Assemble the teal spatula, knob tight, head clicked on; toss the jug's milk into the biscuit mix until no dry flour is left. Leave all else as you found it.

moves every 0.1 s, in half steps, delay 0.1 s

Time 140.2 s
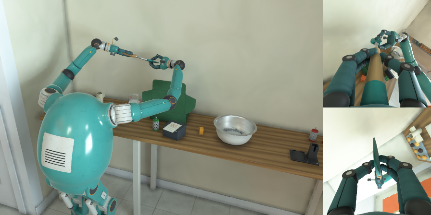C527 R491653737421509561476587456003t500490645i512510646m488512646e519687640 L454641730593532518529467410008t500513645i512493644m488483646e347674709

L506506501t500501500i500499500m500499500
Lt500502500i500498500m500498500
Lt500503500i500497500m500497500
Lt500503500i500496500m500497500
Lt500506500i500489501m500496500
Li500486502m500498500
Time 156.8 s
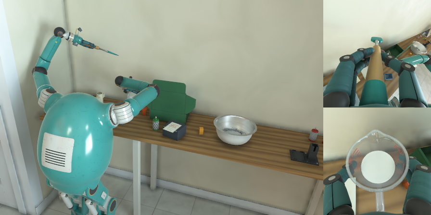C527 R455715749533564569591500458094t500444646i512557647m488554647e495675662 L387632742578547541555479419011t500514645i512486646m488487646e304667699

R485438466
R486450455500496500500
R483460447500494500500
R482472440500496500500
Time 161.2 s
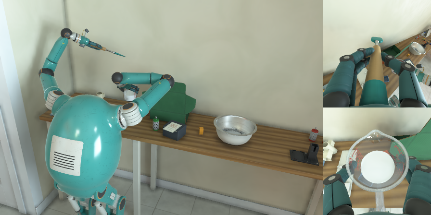C527 R454693697523564573596500471094t500444646i512557647m488554647e515656646 L400632736578547541555479419011t500514645i512486646m488487646e318667693

B499493500
R498496499500498500500 B499492500
R499496497 B499491500
B499490500
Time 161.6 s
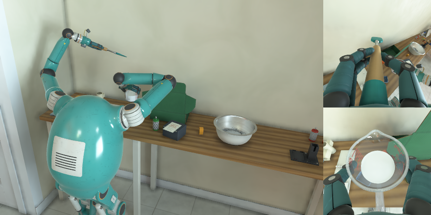C527 R457693696522564573596500471094t500444646i512557647m488554647e518656645 L403632734578547541555479419011t500514645i512486646m488487646e321667692

B499490500
B499490500
B499490500
B499490500
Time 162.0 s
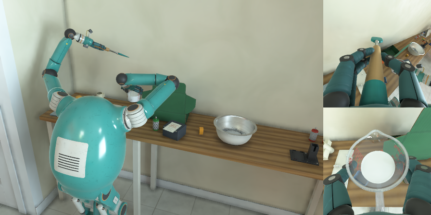C527 R461693694522564573596500471094t500444646i512557647m488554647e522656643 L407632732578547541555479419011t500514645i512486646m488487646e325667690

B499491500
B499492500
B499493499
B500495499
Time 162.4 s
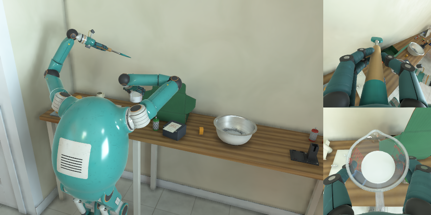C527 R465693692522564573596500471094t500444646i512557647m488554647e526656641 L411632731578547541555479419011t500514645i512486646m488487646e329667688

B500496500
hold
hold
B500499500
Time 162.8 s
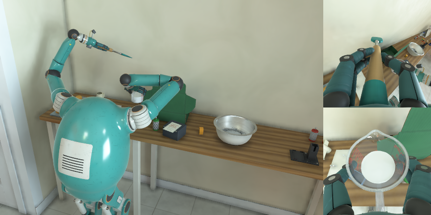C527 R467693691522564573596500471094t500444646i512557647m488554647e528656640 L413632730578547541555479419011t500514645i512486646m488487646e330667688

B500498500
B499496500
B499494500
B499493500
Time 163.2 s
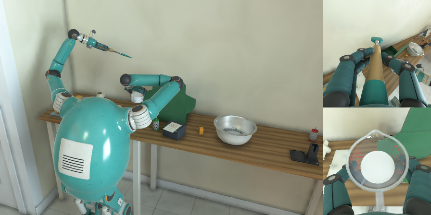C527 R467693691522564573596500471094t500444646i512557647m488554647e528656640 L413632730578547541555479419011t500514645i512486646m488487646e331667687

B499492500
B499491500
B499491500
B499491500
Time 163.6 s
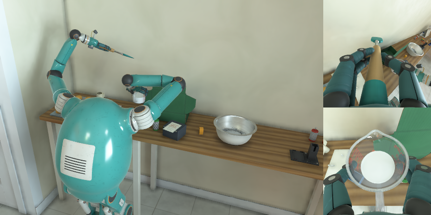C527 R470693689522564573596500471094t500444646i512557647m488554647e532656639 L416632728578547541555479419011t500514645i512486646m488487646e334667686

B499490500
B499490499
B499490499
B499491500
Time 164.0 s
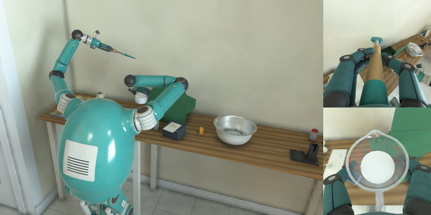C527 R474693687522564573596500471094t500444646i512557647m488554647e535656637 L420632726578547541555479419011t500514645i512486646m488487646e338667684

B499492500
B499493500
B499494500
B500495500
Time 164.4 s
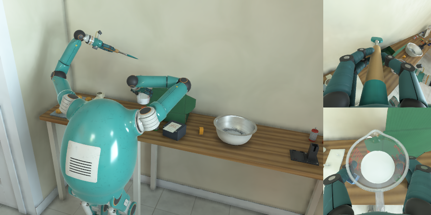C527 R478693686522564573596500471094t500444646i512557647m488554647e539656635 L424632725578547541555479419011t500514645i512486646m488487646e342667682

B500496500
hold
hold
B500499500
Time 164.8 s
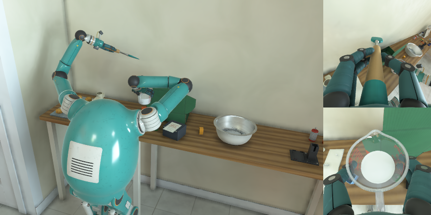C527 R479693685522564573596500471094t500444646i512557647m488554647e540656634 L426632724578547541555479419011t500514645i512486646m488487646e343667682

Lt500470482i500530482m500521491 B500497500
B499495500
B499494500
B499493500
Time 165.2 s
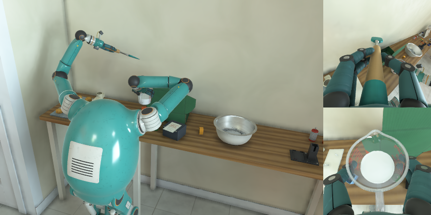C527 R480693685522564573596500471094t500444646i512557647m488554647e541656634 L426632724578547541555479419011t500515645i512486646m488487646e344667681

B499492500
B499491500
B499490500
B499490500
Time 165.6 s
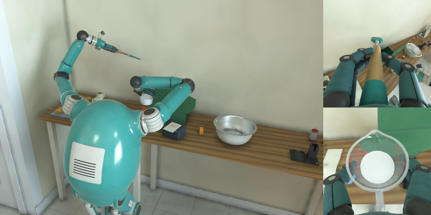C527 R483693683522564573596500471094t500444646i512557647m488554647e544656632 L429632722578547541555479419011t500515645i512486646m488487646e347667680

B499490500
B499490499
B499490499
B499491500
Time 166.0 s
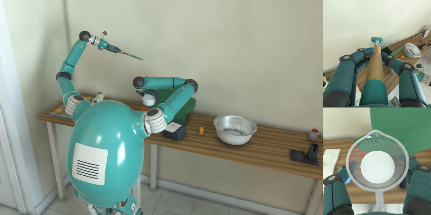C527 R487693681522564573596500471094t500444646i512557647m488554647e549656630 L434632720578547541555479419011t500515645i512486646m488487646e351667678

B499492500
B499493500
B499494500
B500495500
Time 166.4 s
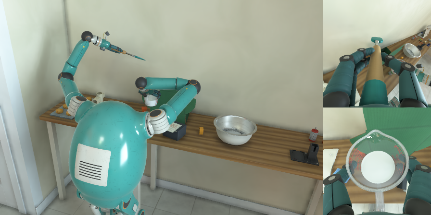C527 R491693680522564573596500471094t500444646i512557647m488554647e552656629 L437632719578547541555479419011t500515645i512486646m488487646e355667676

B500497500
B500498500
hold
B500499500
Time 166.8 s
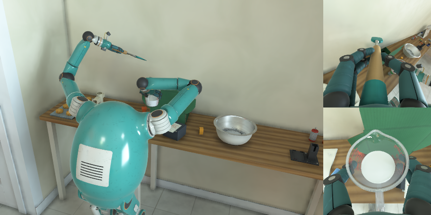C527 R492693679522564573596500471094t500444646i512557647m488554647e553656628 L439632718578547541555479419011t500515645i512486646m488487646e356667676

B499497500
B499495500
B499494500
B499493500
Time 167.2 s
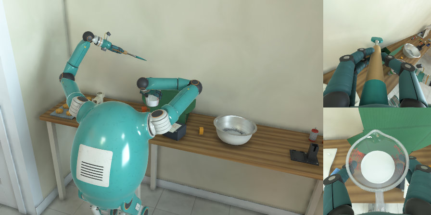C527 R493693679522564573596500471094t500444646i512557647m488554647e554656628 L439632718578547541555479419011t500515645i512486646m488487646e357667675

B499492500
B499491500
B499490500
B499490500
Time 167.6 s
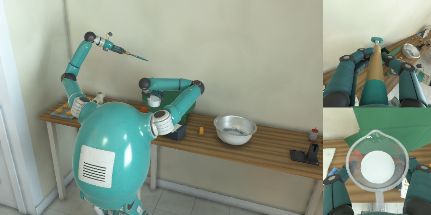C527 R496693677522564573596500471094t500444646i512557647m488554647e558656626 L442632716578547541555479419011t500515645i512486646m488487646e360667674

B499490500
B499490500
B499490499
B499491499
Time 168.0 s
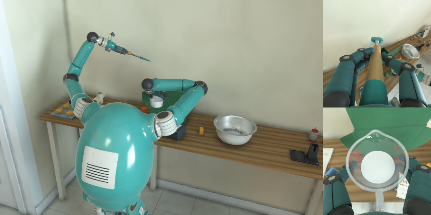C527 R501693675522564573596500471094t500444646i512557647m488554647e562656624 L447632714578547541555479419011t500515645i512486646m488487646e365667672

B499492500
B499493500
B500495500
B500496500
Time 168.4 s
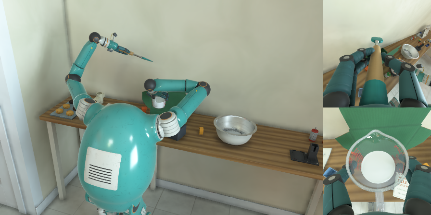C527 R504693673522564573596500471094t500444646i512557647m488554647e565656622 L450632713578547541555479419011t500515645i512486646m488487646e368667670

hold
hold
B500499500
B500497500
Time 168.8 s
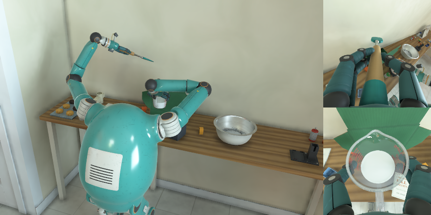C527 R505693673522564573596500471094t500444646i512557647m488554647e566656622 L451632712578547541555479419011t500515645i512486646m488487646e369667670

B499496500
B499495500
B499493500
B499492500
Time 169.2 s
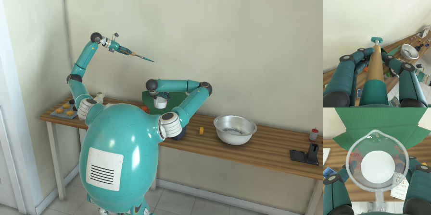C527 R507693672522564573596500471094t500444646i512557647m488554647e567656621 L453632711578547541555479419011t500515645i512486646m488487646e370667669

B499491500
B499491500
B499490500
B499490500
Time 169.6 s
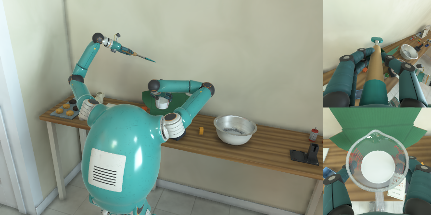C527 R510693671522564573596500471094t500444646i512557647m488554647e572656619 L457632710578547541555479419011t500515645i512486646m488487646e375667667

B499490500
B499490500
B499491500
B499492499
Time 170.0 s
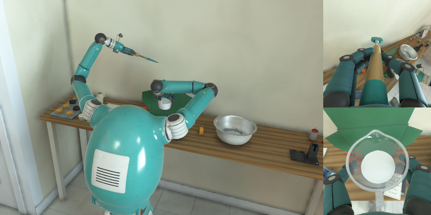C527 R514693669522564573596500471094t500444646i512557647m488554647e575656618 L460632708578547541555479419011t500515645i512486646m488487646e378667666

B499493499
B499494500
B500495500
B500497500
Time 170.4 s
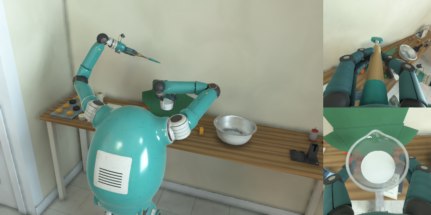C527 R517693667523564573596500471094t500444646i512557647m488554647e578656616 L463632706578547541555479419011t500515645i512486646m488487646e381667664

B500498500
hold
B500499500
B500497500
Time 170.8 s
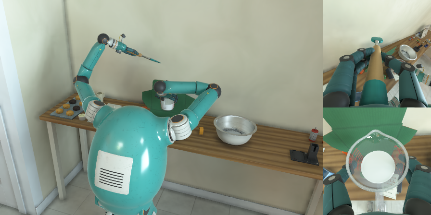C527 R518693667523564573596500471094t500444646i512557647m488554647e579656616 L464632706578547541555479419011t500515645i512486646m488487646e382667664

B499495500
B499494500
B499493500
B499492500
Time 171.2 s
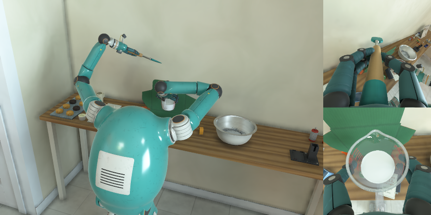C527 R520693666523564573596500471094t500444646i512557647m488554647e581656615 L466632705578547541554479419011t500515645i512486646m488487646e384667663

B499491500
B499490500
B499490500
B499490500
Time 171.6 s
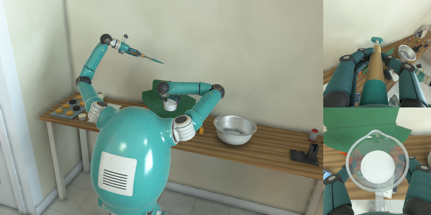C527 R523693665523564573596500471094t500444646i512557647m488554647e584656613 L469632704578547541554479419011t500515645i512486646m488487646e387667662

B499490500
B499490500
B499491500
B499492499
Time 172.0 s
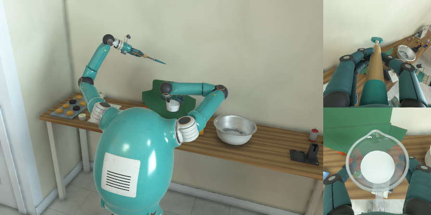C527 R527693663523564573596500471094t500444646i512557647m488554647e588656612 L473632702578547541554479419011t500515645i512486646m488487646e391667660

B499493499
B499494500
B500495500
hold
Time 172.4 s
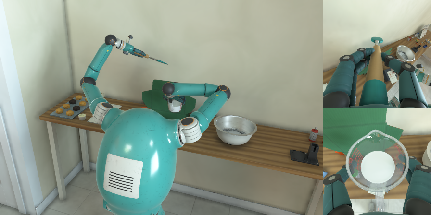C527 R530693661523564573596500471094t500444646i512557647m488554647e591656610 L476632700578547541554479419011t500515645i512486646m488487646e394667659

B500498500
hold
L499498497 B499499500
B499497500
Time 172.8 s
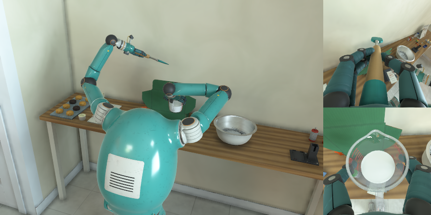C527 R531693661523564573596500471094t500444646i512557647m488554647e592656610 L477632700578547541554479419011t500515645i512486646m488487646e395667658

B500495500
B500494500
B499493500
B499492500
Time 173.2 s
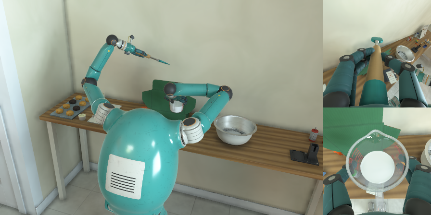C527 R533693660523564573596500470094t500444646i512557647m488554647e594656609 L479632699578547541554479419011t500515645i512486646m488487646e397667657

B499491500
B499490500
B499490500
B499490500
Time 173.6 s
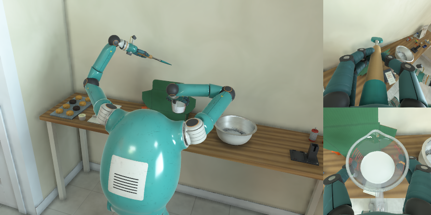C527 R536693658523564573596500470094t500444646i512557647m488554647e597656607 L482632698579547541554479419011t500515645i512486646m488487646e400667656

B499490500
B499490500
B499491500
B499492500
